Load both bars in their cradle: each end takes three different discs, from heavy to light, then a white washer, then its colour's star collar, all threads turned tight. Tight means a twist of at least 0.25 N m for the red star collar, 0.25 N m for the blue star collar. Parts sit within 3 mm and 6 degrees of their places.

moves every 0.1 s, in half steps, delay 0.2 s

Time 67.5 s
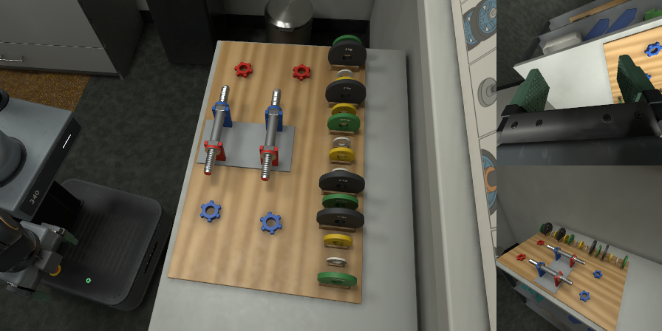C562 R396682291501600500530500595094e340602348

hold
B500500503
B500500509
B500500520
B500500531
B500500540
R501500502 B500500548
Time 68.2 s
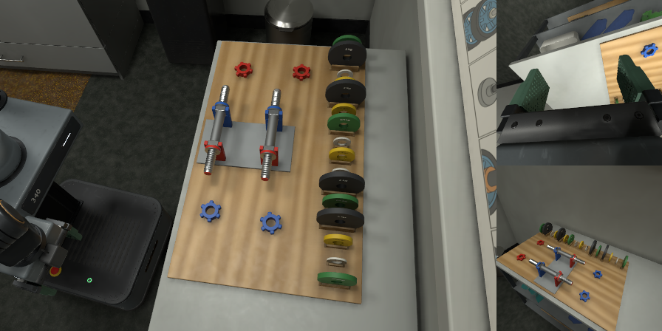C562 R399682294501600500526500596094e341602348

B500500556
B500500564
B500500570
B500500576
B500500580
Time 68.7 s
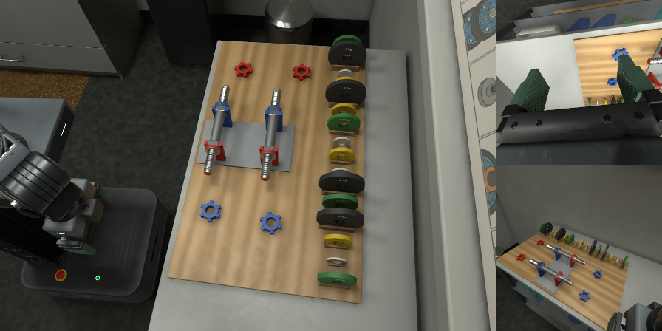C562 R411682311501600500510500600094e345602355

B500500582
R502500501 B500500585
B500500585
B500500585
B500500583
